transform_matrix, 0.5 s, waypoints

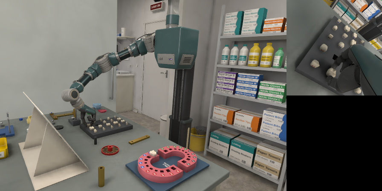R 461 -252 43, 0 1 -100, -100 -1 0, 7, tips 16 32 124, 16 64 124, 7 44 71, -10 40 63, -21 39 57. Base. Camera 868 760 459, -62 -76 -21, -78 62 4
matrix: 0.010 -1.000 0.000 0.461 -1.000 -0.010 0.006 -0.252 -0.006 0.000 -1.000 0.043; gripper: 0.007; thumb: 0.016 0.032 0.124; index: 0.016 0.064 0.124; middle: 0.007 0.044 0.071; ring: -0.010 0.040 0.063; little: -0.021 0.039 0.057
base: 0.000 0.000 0.000

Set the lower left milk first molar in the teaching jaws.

matrix: -0.199 -0.980 -0.001 0.446 -0.980 0.199 0.007 -0.215 -0.006 0.002 -1.000 0.102; gripper: 0.000; thumb: 0.015 0.037 0.123; index: 0.016 0.059 0.124; middle: 0.007 0.044 0.066; ring: -0.010 0.040 0.059; little: -0.021 0.040 0.053
